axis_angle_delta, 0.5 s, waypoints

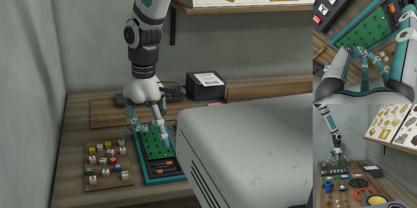R 513 183 884, 1 0 -100, 4 100 0, 14, tips 0 -15 146, 104 -34 136, 9 12 147, -9 12 146, -104 -34 137. Base. Camera -133 320 1289, 86 -23 -46, -25 -97 0

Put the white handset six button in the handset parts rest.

position: -1.0 -5.0 -1.6; rotation: -0.96 0.25 -0.11 0.3; gripper: 0.0; thumb: 0.0 0.3 -0.1; index: -0.1 0.1 0.0; middle: -0.1 -0.2 -0.1; ring: 0.0 -0.2 0.0; little: 0.0 0.0 0.0
base: 0.0 0.0 0.0
